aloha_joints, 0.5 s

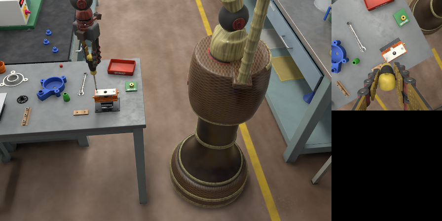R joints -18 18 23 84 -1 53 -53, 621 192 1134, 2 -1 -100, -95 31 -2, 31. Torso joints 338. Base. Camera 232 1213 1974, 5 -67 -74, -100 -9 2
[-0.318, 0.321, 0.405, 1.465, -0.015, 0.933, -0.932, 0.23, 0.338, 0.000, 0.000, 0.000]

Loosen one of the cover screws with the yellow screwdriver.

[-0.320, 0.318, 0.409, 1.463, 0.003, 0.940, 0.290, 0.00, 0.338, 0.000, 0.000, 0.000]
